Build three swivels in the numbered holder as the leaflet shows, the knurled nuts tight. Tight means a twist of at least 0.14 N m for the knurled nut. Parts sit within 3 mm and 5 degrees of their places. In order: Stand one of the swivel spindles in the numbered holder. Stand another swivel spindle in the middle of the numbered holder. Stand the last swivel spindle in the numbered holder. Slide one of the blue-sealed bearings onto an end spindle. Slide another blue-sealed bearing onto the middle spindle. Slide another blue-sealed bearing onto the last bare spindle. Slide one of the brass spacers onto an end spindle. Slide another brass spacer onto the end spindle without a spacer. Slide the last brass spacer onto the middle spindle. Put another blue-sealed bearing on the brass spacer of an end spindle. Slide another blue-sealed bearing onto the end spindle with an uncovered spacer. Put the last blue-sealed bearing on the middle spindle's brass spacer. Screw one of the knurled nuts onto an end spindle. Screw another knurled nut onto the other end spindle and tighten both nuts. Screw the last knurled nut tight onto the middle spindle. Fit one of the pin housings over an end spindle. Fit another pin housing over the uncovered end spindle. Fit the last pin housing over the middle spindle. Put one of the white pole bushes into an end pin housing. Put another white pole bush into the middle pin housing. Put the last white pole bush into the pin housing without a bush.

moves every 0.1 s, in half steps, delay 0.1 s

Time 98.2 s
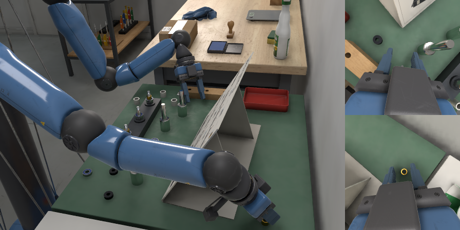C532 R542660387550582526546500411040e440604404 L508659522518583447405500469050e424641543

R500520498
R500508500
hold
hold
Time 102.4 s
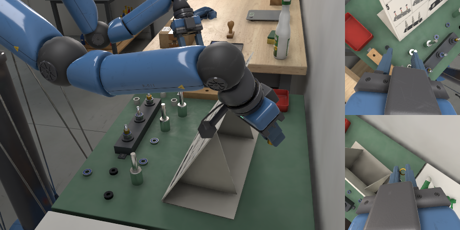C532 R541604387550582526547500412017e439563405 L508615522518583447405500469050e424597543

R466426533502496500500
R458446542
R450470550
R443494558500498502500
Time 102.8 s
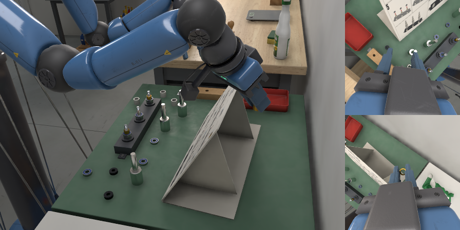C532 R533586395550582527548500412017e436568407 L508615522518583447405500469050e424597543

R437518563500496502500
R431534567
R429542569
R429544571502496500500
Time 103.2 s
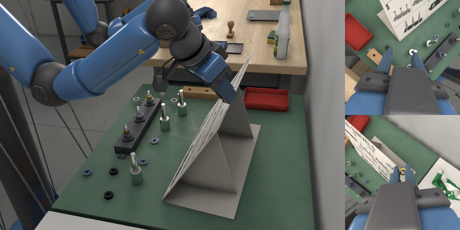C532 R519591409549583527549500413017e426580415 L508615522518583446405500469050e424597543

R429546571
R431546571500496500500
R433544573
R435544575
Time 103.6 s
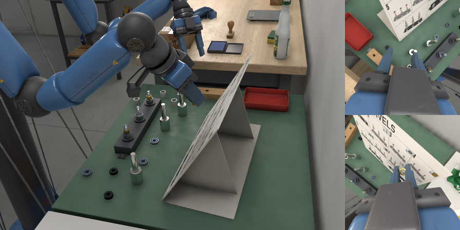C532 R505599422549582528551500414017e410592424 L508615522518583447405500469050e424597543

R438546577502496502500
R440544577
R442544579500498500500
R446544584500496500500
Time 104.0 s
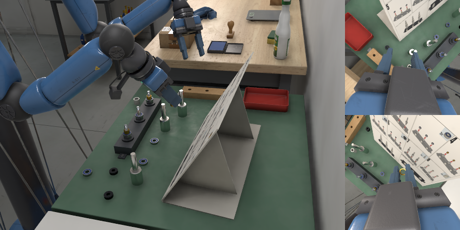C532 R490610441548583530552500415017e393598432 L508615522518583447405500469050e424597543

R448544586
R452542584
R454542584500498500500
R454544586500496500500
